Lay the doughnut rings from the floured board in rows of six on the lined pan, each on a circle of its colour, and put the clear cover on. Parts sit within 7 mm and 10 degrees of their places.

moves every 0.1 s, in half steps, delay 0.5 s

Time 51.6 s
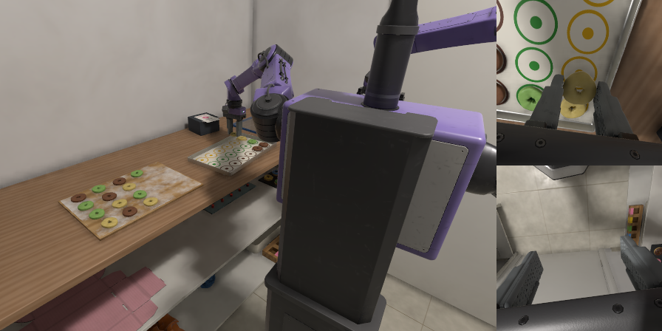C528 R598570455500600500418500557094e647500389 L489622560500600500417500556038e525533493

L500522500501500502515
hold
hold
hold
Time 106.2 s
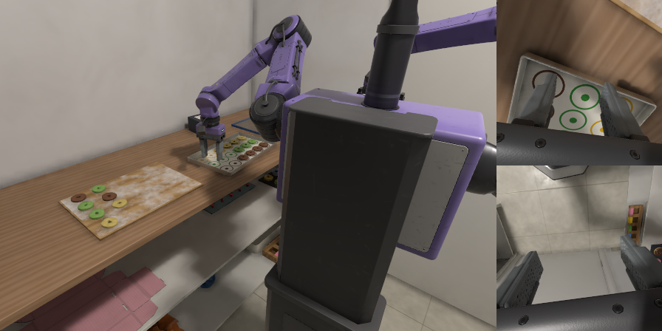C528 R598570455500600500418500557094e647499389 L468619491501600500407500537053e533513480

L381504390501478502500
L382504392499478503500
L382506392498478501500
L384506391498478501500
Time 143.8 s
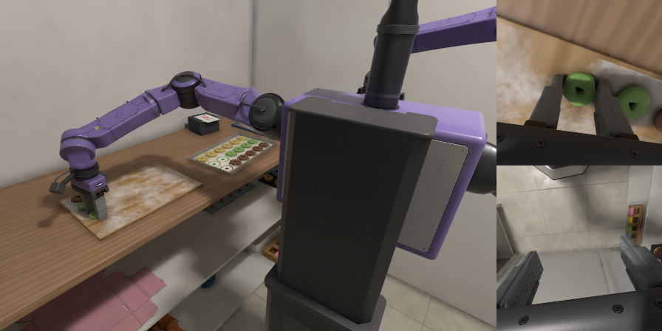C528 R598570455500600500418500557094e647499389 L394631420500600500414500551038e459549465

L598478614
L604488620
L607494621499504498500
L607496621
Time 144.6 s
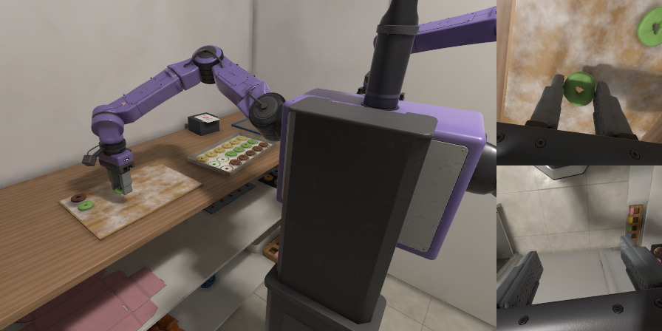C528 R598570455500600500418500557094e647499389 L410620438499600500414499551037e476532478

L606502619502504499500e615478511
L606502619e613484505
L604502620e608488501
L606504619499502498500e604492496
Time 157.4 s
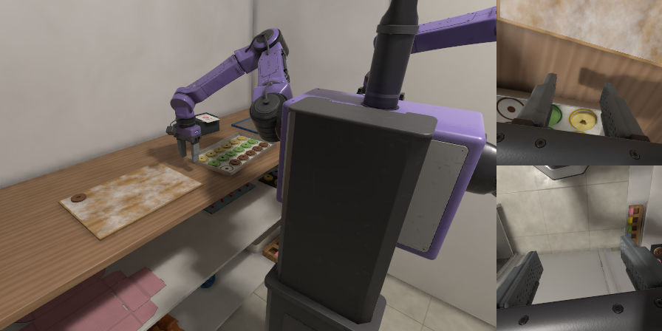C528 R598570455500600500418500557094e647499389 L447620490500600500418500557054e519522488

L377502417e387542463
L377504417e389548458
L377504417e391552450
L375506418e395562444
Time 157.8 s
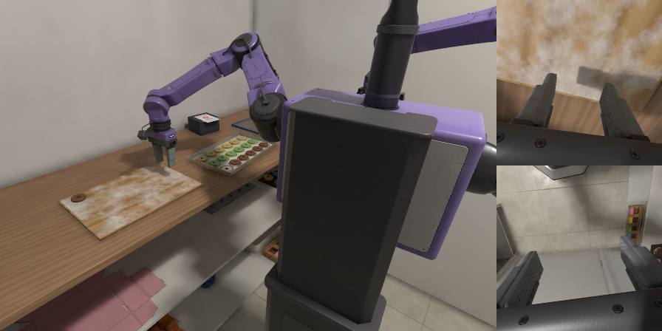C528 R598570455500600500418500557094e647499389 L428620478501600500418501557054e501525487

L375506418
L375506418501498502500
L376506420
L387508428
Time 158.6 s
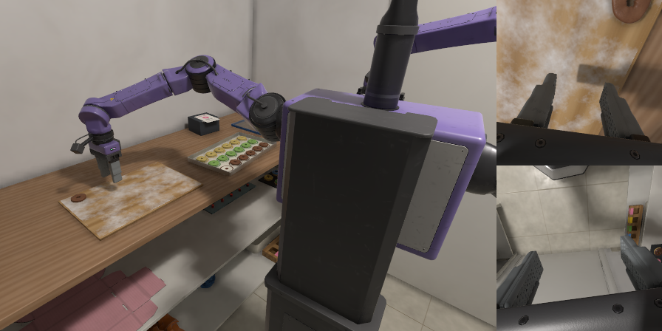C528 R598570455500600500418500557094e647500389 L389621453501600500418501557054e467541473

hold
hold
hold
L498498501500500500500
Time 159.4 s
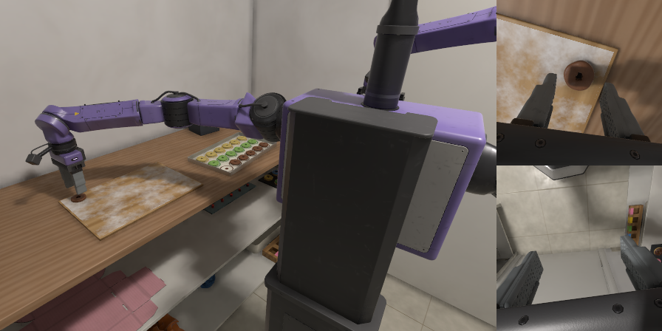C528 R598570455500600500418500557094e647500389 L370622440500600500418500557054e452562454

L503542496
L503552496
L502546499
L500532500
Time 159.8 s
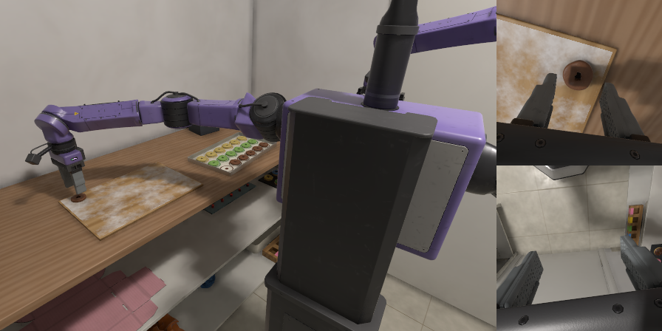C528 R598570455500600500418500557094e647500389 L369622440500600500418500557054e452562454

L500520500
hold
hold
hold
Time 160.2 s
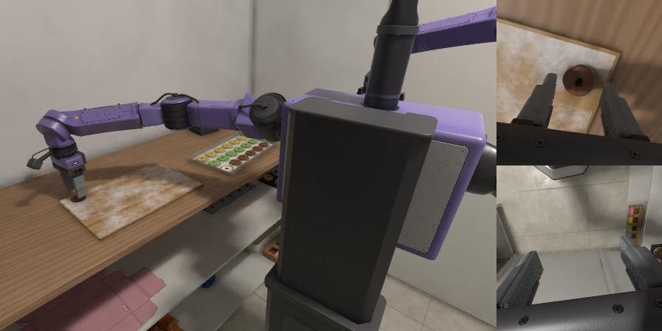C528 R598570455500600500418500557094e647500389 L370627440500600500418500557054e452564453

L502500499500500500481
L502500499
hold
L500500500
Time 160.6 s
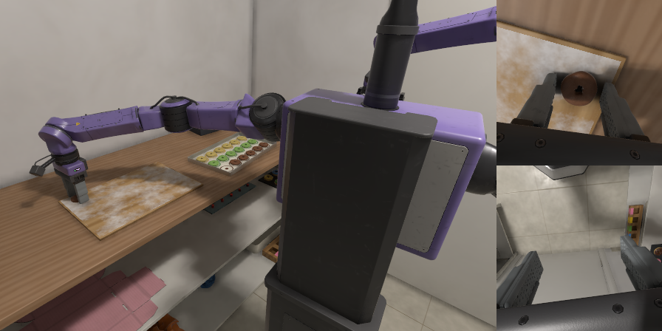C528 R598570455500600500418500557094e647500389 L370631440500600500418500557054e452565453

L500496500
L504482503
L512464505
L533448517
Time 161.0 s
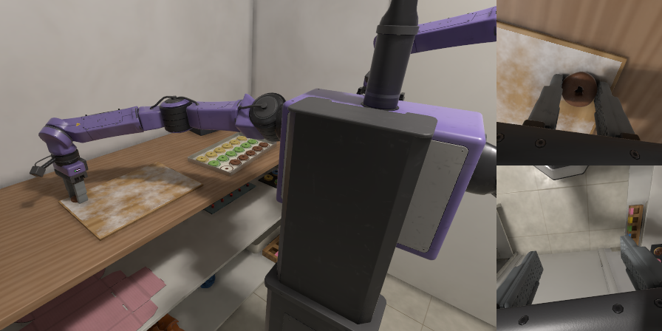C528 R598570455500600500418500557094e647500389 L370631440500600500418500557039e452565453

L558442531e543418584
L591448546e566398603
L617462557e587392608
L637480567e602392603
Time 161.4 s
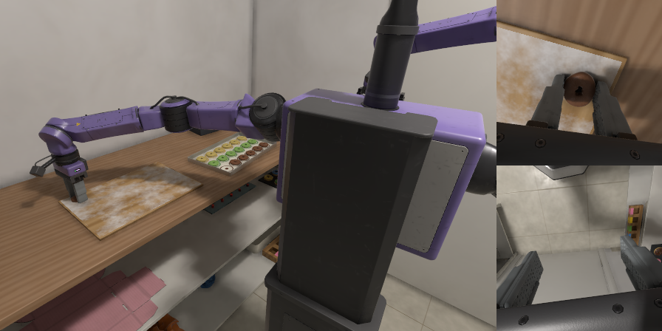C528 R598570455500600500418500557094e647500389 L370631440500600500418500557036e452565453

L646492571e610404592
L649498572
L648498570
L646498571
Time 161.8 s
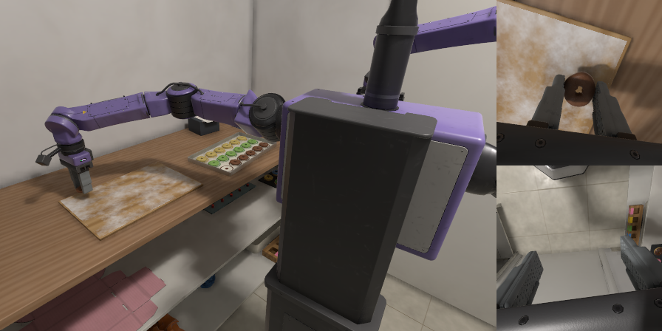C528 R598570455500600500418500557094e647500389 L376622443499600501417499556036e457554463

L645500569
L644500570e629456542
L644502570e632462534
L643502569e634468526
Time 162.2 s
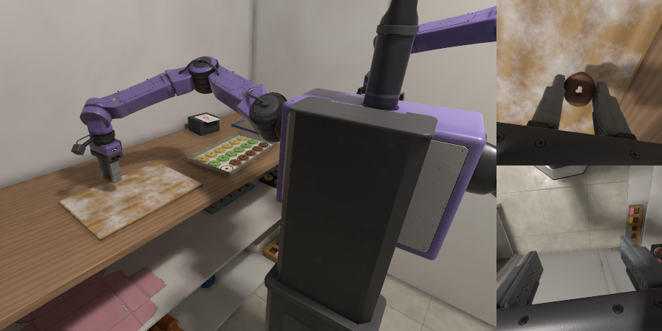C528 R598570455500600500418500557094e647499389 L396620453499600501417499556036e473539478

L643502569e635470514
L643504569e637472504
L643504569e636474494
L643506569e636478485
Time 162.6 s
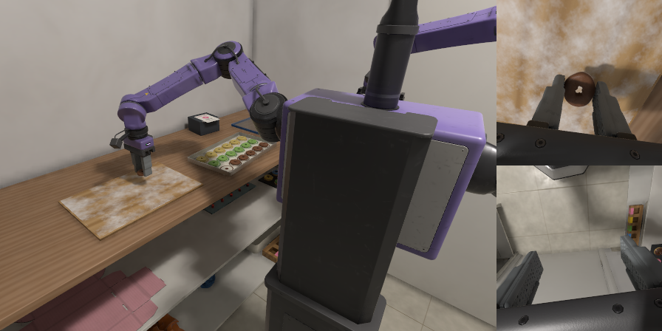C528 R598570455500600500418500557094e647499389 L418620464499600500418499557036e492530486

L641506569e631480476
L641508569e629484466
L639508570e620486459
L629508564e608490456
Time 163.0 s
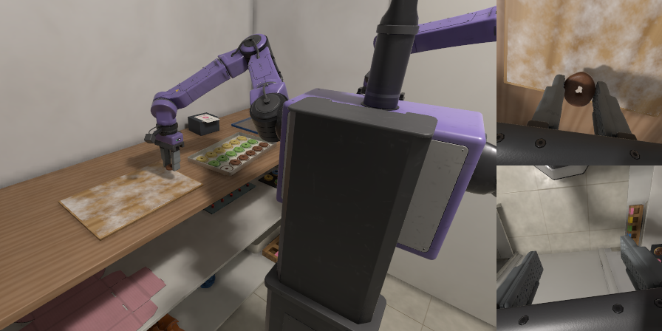C528 R598570455500600500418500557094e647499389 L440620475499600500418499557036e512525489

L614506556e589494459
L586506541
L560504530
L536504518
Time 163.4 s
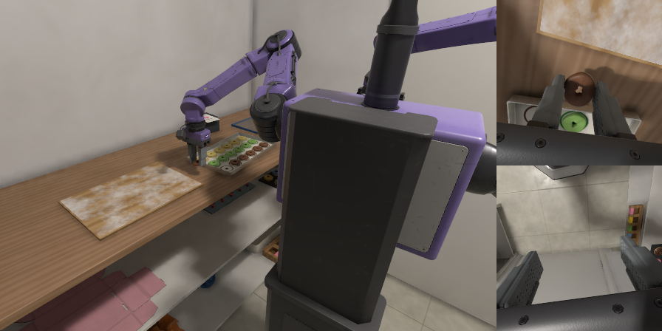C528 R598570455500600500418500557094e647499389 L461621485499600500418500557036e533522486

hold
hold
hold
hold
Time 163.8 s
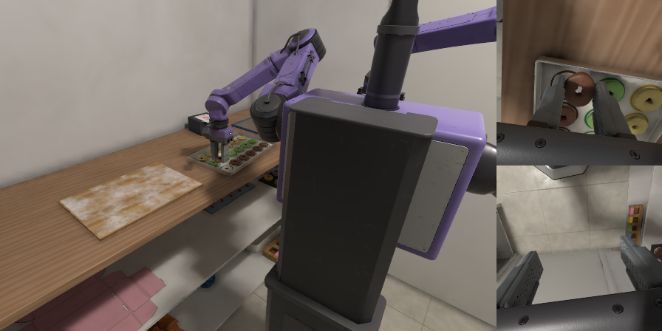C528 R598570455500600500418500557094e647499389 L479622494499600500418500557036e548521480

hold
L500522500
L500542500
L500554500
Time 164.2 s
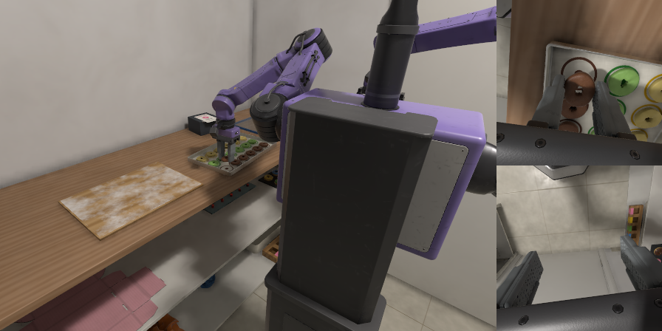C528 R598570455500600500418500557094e647499389 L484622496500600500418500557036e551520478

L500548500e489526522
L499534498
L499522498500500500517
hold
hold
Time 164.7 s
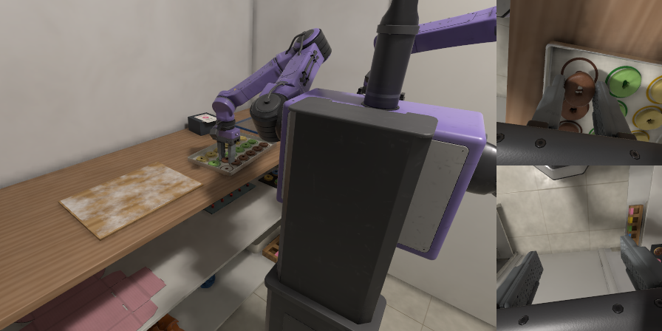C528 R598570455500600500418500557094e647499389 L484625496500600500418500557036e550521479

hold
L500498500
L500484500
L502464499
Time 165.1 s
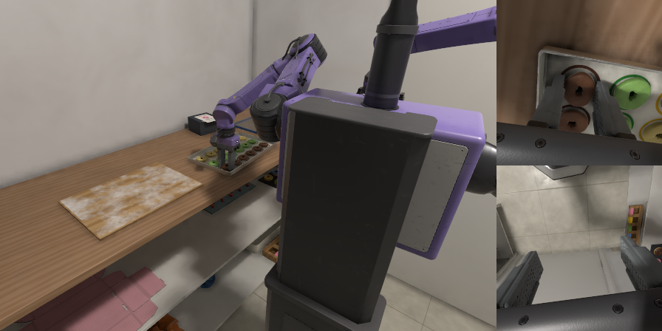C528 R598570455500600500418500557094e647499389 L484631496500600500418500557046e549525482

L502430499e521466467
L502400499e528456454
L500378500e533450445
L500372500e529450443
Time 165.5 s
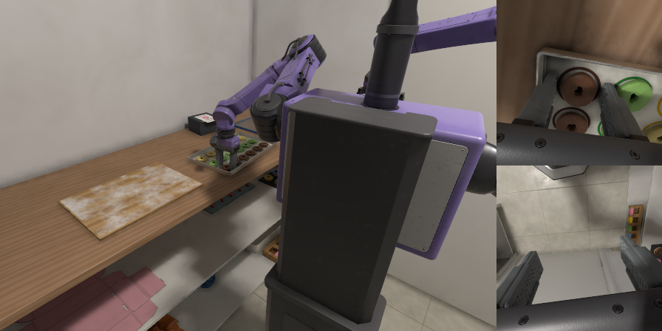C528 R598570455500600500418500557094e647499389 L483632496500600500418500557053e548525482

L499386498e523458448
L499408498e517468458
L499440498
hold
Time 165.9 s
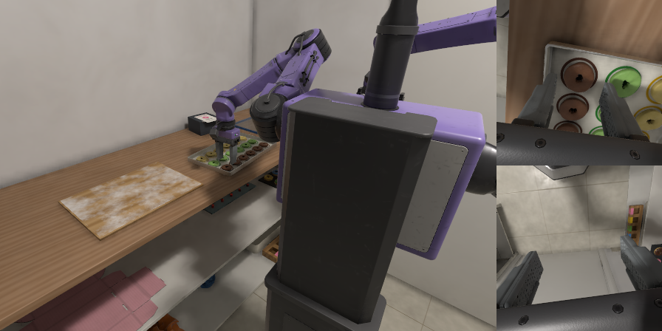C528 R598570455500600500418500557094e647500389 L484621496500600500418500557053e551521479

hold
hold
hold
B501500500
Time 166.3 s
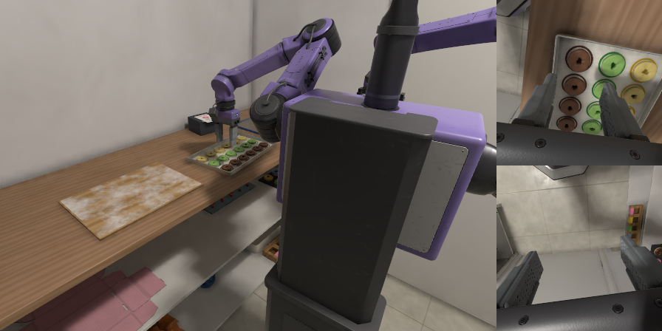C528 R598570455500600500418500557094e647500389 L484604496500600500418500557053e555514470

B507500498
B520500495
B536500492
B549500490
B558499488
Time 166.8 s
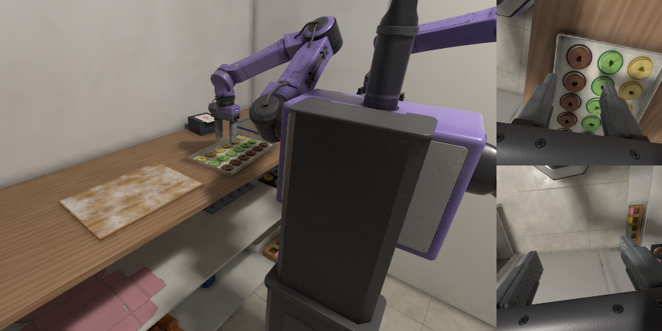C528 R598570455500600500418500557094e647500389 L484602496500600500418500557053e555513468

B564499486
B566499486
B563499488
B555499488
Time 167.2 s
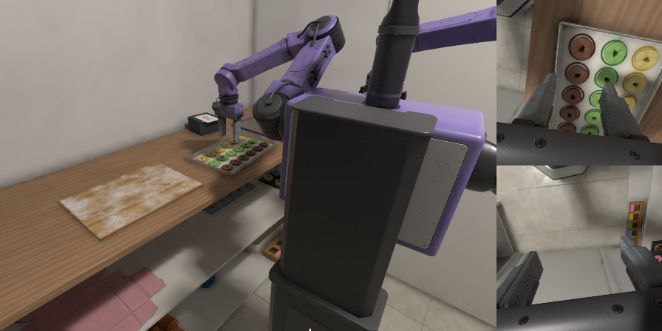C528 R602569459500600501419500558094e652500393 L488602502501600501418500558053e560513474

B545500491
B532500494
B517500497
hold
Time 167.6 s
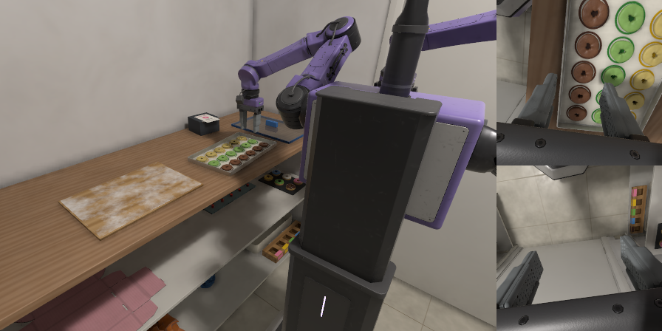C528 R621570479500600500421500561094e667500410 L508602525500600500421500561053e579513494

hold
hold
hold
hold
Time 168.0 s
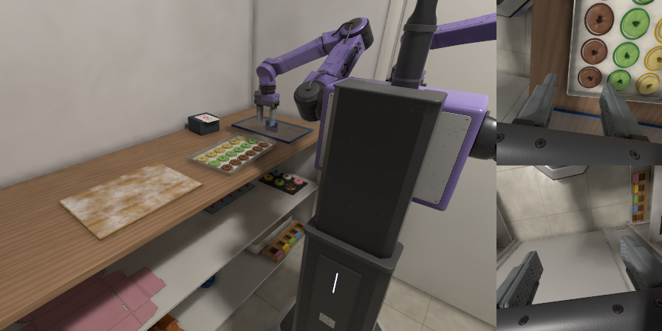C528 R636570493500600500423500563094e679500423 L524602543500600500422500563053e593513509

L504502512500490500495
L503502523500480500500
L505504540500466500500
L509506556500458500500
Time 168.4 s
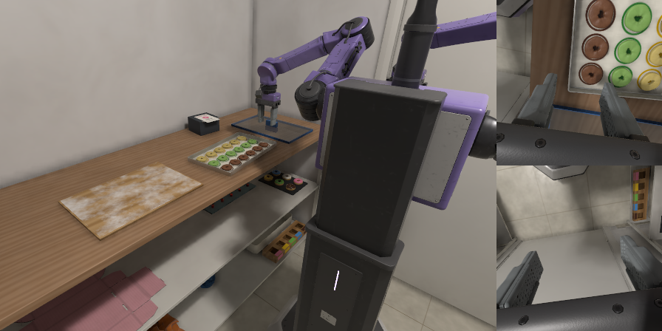C528 R635569493500600500423500563094e680500423 L524602543500600500422500563053e594513510

L512510572500452500500e493522526
L515512582500448500500
L516514588500446500500
L517516590500446500500
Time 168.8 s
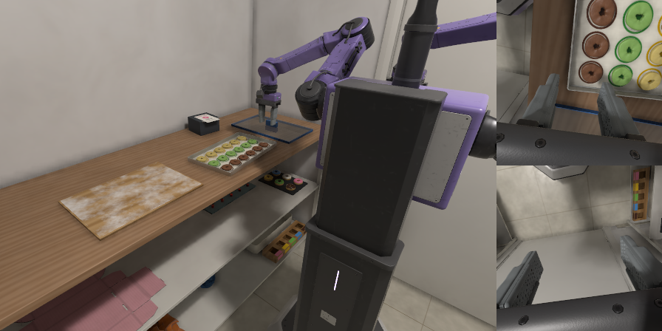C528 R636570493500600500423500564094e680500423 L525602544500600500420500560048e594513510

L515516591500446500500
L516516593500446500500e481530537
L516516593502446499500e482534539
L516518593502446499500
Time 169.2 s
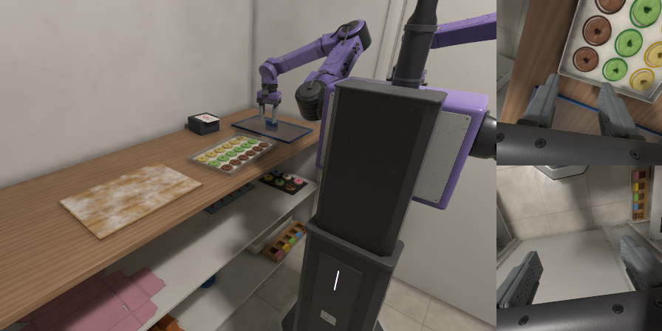C528 R636570493500600500423500564094e680500423 L526603554500600500408500540048e593515514

L517520590502448499500
L515520591501448502500
L515520591501446502500
L515520591500446500500
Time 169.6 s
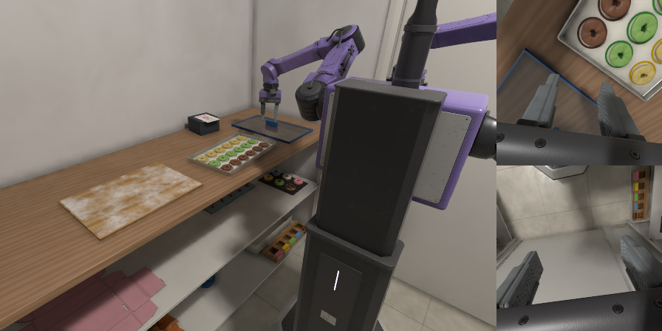C528 R636570493500600500423500564094e680500423 L529606568500600499401500513048e590519519

L515520591502446499500e463544537
L515520591502446499500e460548536
L515522591503446501500e458552537
L514520589503446501500e453552535
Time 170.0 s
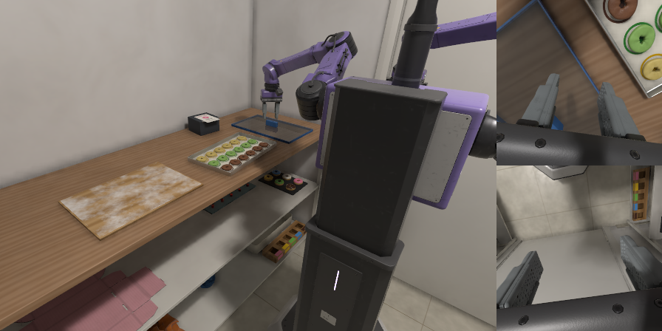C528 R636570493500600500423500563094e680500423 L531609582500600499401500485048e586524525

L515520582502448499500
L512518572502448499500
L509514554502458499500
L506508538502468499500
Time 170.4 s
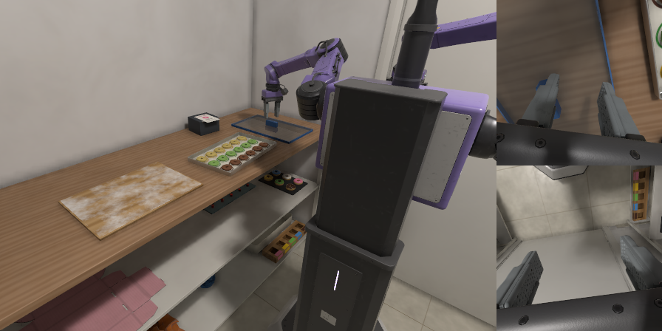C528 R636570493500600500423500564094e680500423 L534612596500600499409500458048e580531531

L505504522502480499500
hold
hold
hold
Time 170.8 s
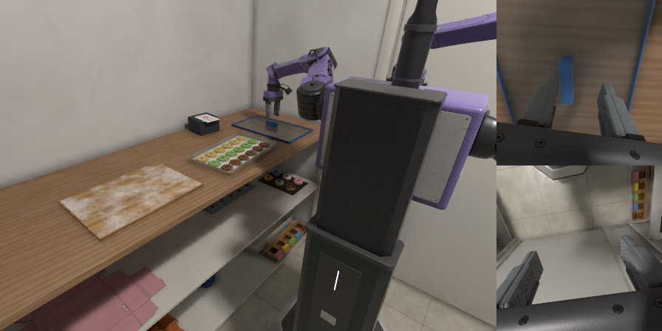C528 R636570493500600500423500564094e680500423 L536615609500600499425499434048e573539536

L500500500
hold
L500502500
L499520498
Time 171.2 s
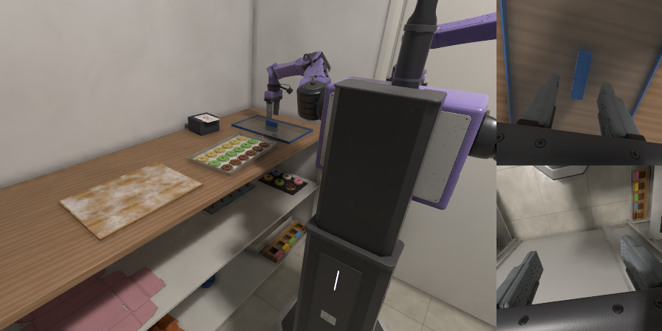C528 R636570493500600500423500564094e680500423 L537616613500600500435500424048e569542538

L499538498
L498554496
L499558498
L499552498
L500540500
L499528498
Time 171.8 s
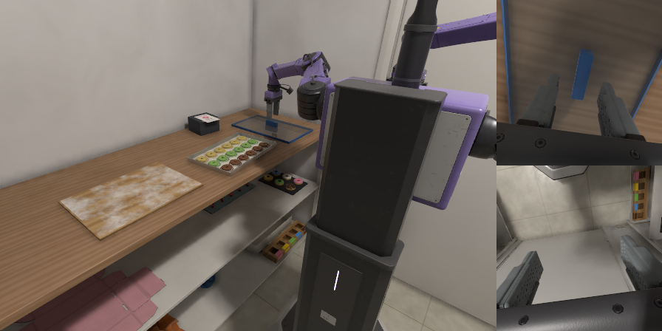C528 R636570493500600500423500564094e680500423 L537617614501600500435500424048e568542538

L500518500
hold
L500504500
hold
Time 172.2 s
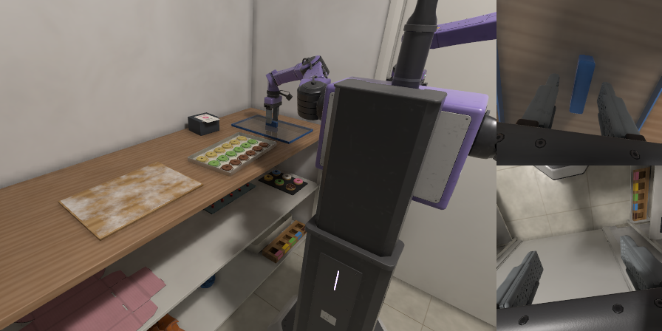C528 R636570493500600500423500564094e680500423 L537625613501600500435500424048e568546539

L500500500500500500465
Le504508500
hold
hold
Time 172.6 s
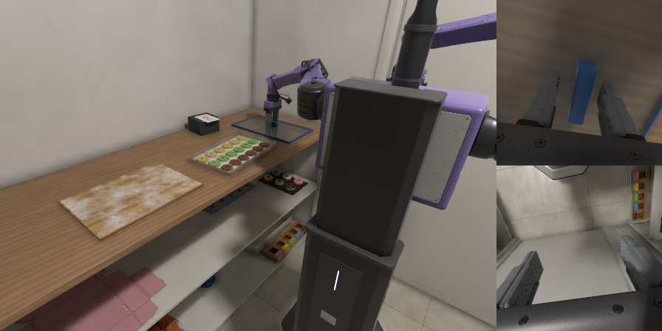C528 R636570493500600500423500564094e680500423 L537629613501600500435500424048e568549539

L500498500
L500486500500500500494
L499470498
L498446496
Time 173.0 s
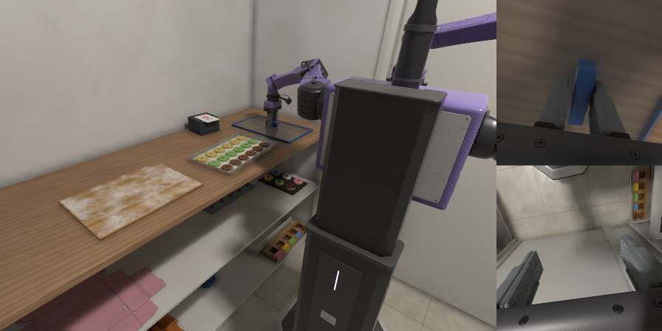C528 R636570493500600500423500564094e680500423 L536629613501600500436500424018e568549540

L496424493501504502500
L493400486501516502500
L487386475501534502500e517426480
L474392453500546500500e525422474
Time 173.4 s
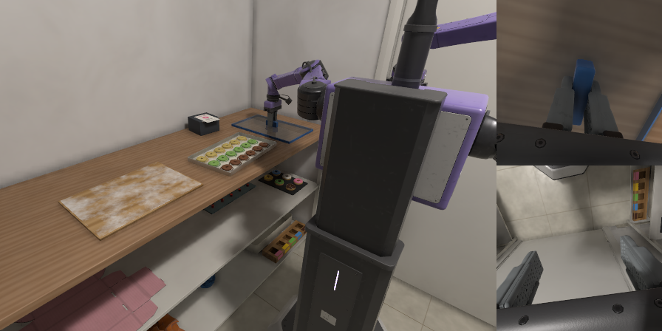C528 R636570493500600500423500564094e680500423 L537629613500600500435500424018e568550539

L462410430500552500500
L449442409500554500500
L442468395498554501500
L437486386498554501500e527454470
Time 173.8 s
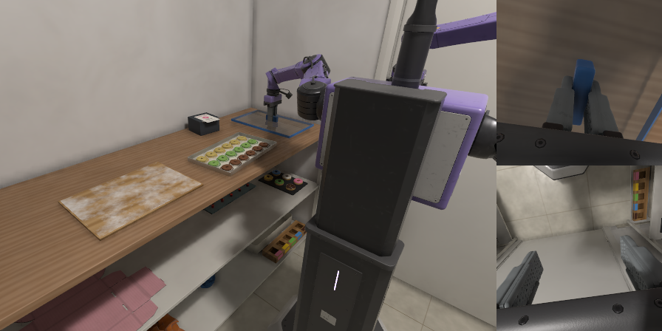C528 R636570494500600500423500564094e680500423 L536620613500600500434500425018e569543538

L434496383498554501500e522462473
L433498382498554501500e517468476
L433498382498554501500e510470479
L435498381498554501500e504470482
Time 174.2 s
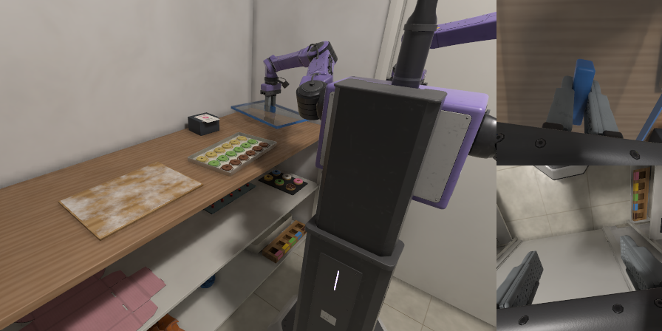C528 R636570494500600500423500564094e680499423 L531605605500600501417501444018e574531534

L435498381498554501500e499472485
L433498382498554501500e491474487
L434500383498554501500e486476489
L434500383498554501500e480478492
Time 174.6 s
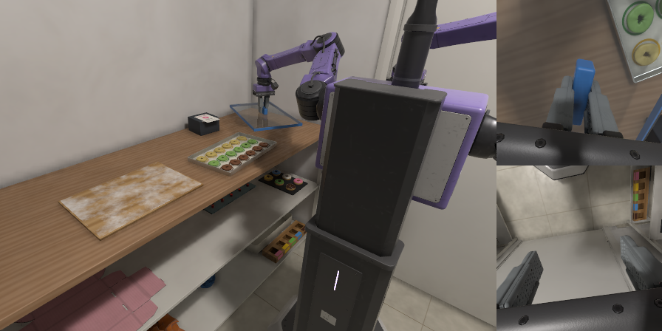C528 R636570494500600500423500564094e680500423 L521604588500600501404500471018e577524529

L436498382500554500500e475480495
L435498381500554500500
L436504384500554500500
L440524391498554501500e455494509
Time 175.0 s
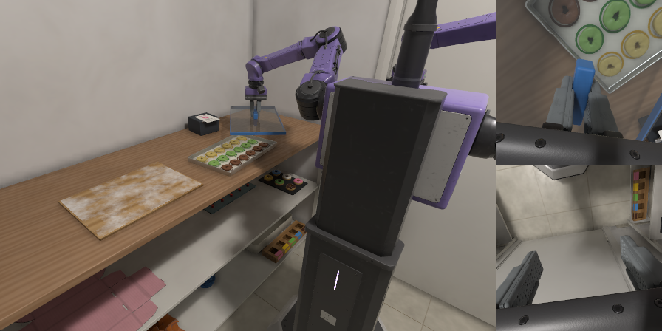C528 R636570493500600500423500564094e680500423 L511604570500600500400500500018e577520527

L446546404499550503500e450506517
L459566429499538503500e454518524
L475572455e458524524
L487566475e468524521
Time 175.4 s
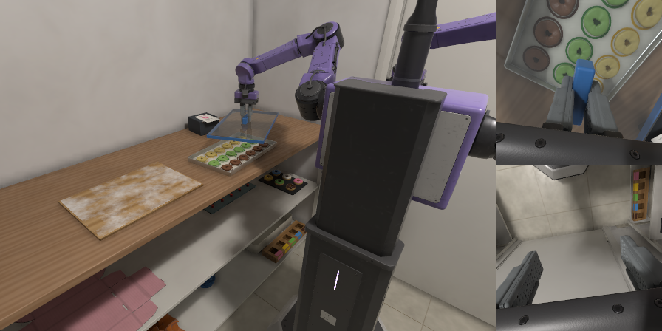C528 R636570494500600500423500564094e680500423 L501604553500600500404500529018e574516525

L495552489e477522516
L499532494
hold
hold
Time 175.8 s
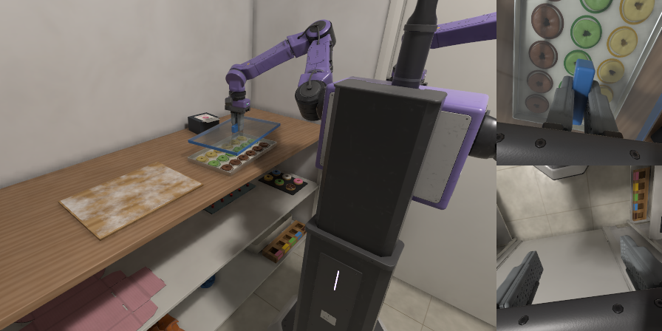C528 R636570493500600500423500564094e680500423 L492609537500600501416500554018e566516527

hold
hold
L500510500
L500522500
